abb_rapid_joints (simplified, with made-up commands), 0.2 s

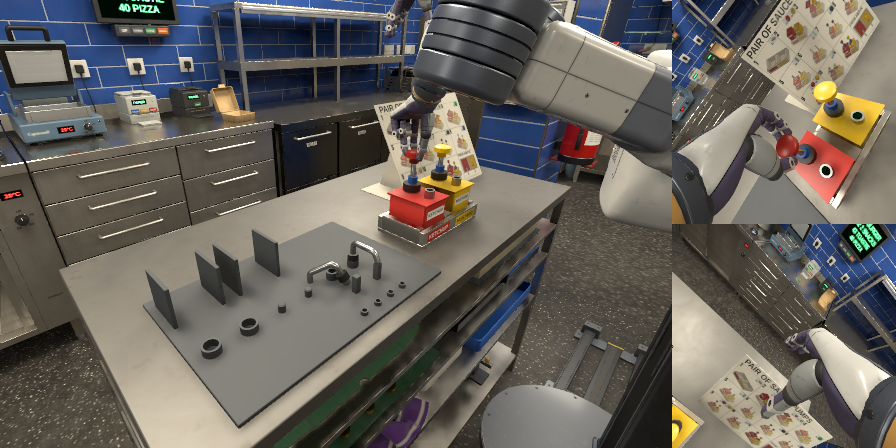R joints 113 24 -68 72 -107 101 -136, 622 -125 445, 0 0 -100, 100 0 0, 96, tips 15 -12 123, 21 106 124, 4 106 125, -13 107 122, -28 104 102. L joints 115 45 -106 118 86 -53 36, 497 80 199, -1 0 -100, -75 66 1, 31, tips 15 -24 124, 25 -69 125, 6 -70 125, -10 -43 56, -22 -42 51. Torso joints 658. Base. Camera 199 843 421, 50 -74 -45, -83 -56 0
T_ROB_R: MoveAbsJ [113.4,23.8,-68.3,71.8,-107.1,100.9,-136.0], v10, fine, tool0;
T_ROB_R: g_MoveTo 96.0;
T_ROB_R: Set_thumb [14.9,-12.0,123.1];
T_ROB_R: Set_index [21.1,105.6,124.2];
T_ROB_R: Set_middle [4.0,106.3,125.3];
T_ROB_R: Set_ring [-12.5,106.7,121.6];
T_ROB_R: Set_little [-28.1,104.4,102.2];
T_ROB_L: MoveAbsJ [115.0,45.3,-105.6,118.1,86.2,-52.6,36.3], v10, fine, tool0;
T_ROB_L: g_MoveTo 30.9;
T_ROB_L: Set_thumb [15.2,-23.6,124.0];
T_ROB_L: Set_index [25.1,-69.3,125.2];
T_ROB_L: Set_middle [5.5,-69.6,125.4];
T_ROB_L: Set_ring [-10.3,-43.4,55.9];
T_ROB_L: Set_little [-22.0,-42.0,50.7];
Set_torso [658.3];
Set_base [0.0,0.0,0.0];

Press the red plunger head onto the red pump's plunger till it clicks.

T_ROB_R: MoveAbsJ [113.3,23.8,-68.4,71.7,-107.1,100.9,-136.1], v10, fine, tool0;
T_ROB_L: MoveAbsJ [114.6,45.4,-105.9,118.3,85.5,-52.3,36.6], v20, fine, tool0;
T_ROB_L: g_MoveTo 16.0;
T_ROB_L: Set_thumb [19.1,-60.4,109.1];
T_ROB_L: Set_index [21.9,-49.6,119.2];
T_ROB_L: Set_middle [5.1,-51.0,118.1];
T_ROB_L: Set_ring [-10.5,-43.6,55.7];
T_ROB_L: Set_little [-21.6,-42.0,50.5];
